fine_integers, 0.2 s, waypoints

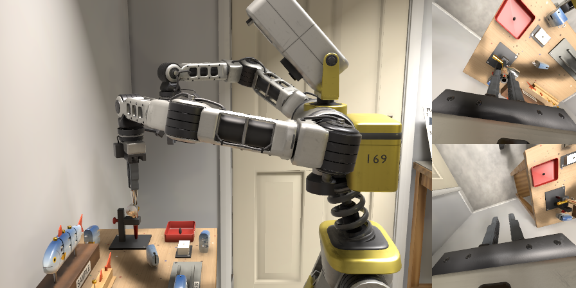R 476 -251 1102, 0 0 -100, 0 100 0, 22. L 532 -7 1027, 0 0 -100, -50 87 0, 17. Base. Camera 189 1106 1360, 11 -98 -19, -99 -11 -1
47600,-25136,110152,-17,31406,20,2193,53153,-668,102732,-8088,30343,31,1658,0,0,0

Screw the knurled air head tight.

47617,-25153,110148,-28,31425,-2,2193,53151,-767,102631,-99,31398,19,0,-2,1,0
